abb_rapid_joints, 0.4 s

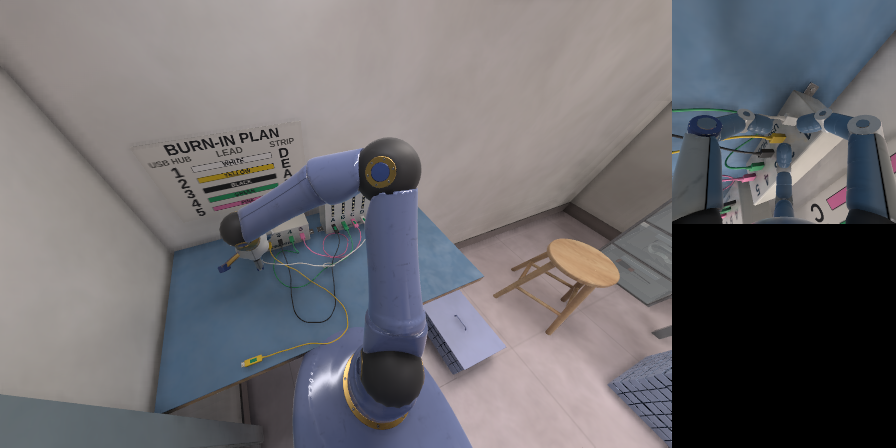R joints -154 -33 -110 120 -74 48 88, 501 196 844, 47 0 -88, 88 0 47, 31, tips 0 -22 132, 21 12 133, -21 12 132. Torso joints 394. Base. Camera 14 122 1418, 64 -25 -73, -37 -93 0
MoveAbsJ [-154.4,-33.0,-109.6,119.9,-73.9,48.3,88.4], vmax, fine, tool0;
g_MoveTo 31.1;
Set_thumb [0.0,-22.2,131.8];
Set_index [20.6,11.9,132.7];
Set_middle [-21.3,12.4,132.4];
Set_torso [393.8];
Set_base [0.0,0.0,0.0];

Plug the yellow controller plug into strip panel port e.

MoveAbsJ [-147.0,-33.0,-100.2,115.6,-58.1,56.1,74.6], vmax, fine, tool0;
g_MoveTo 29.7;
Set_thumb [0.0,-22.4,131.9];
Set_index [19.6,11.8,132.7];
Set_middle [-19.2,11.7,132.5];
Set_base [-0.1,0.0,0.0];
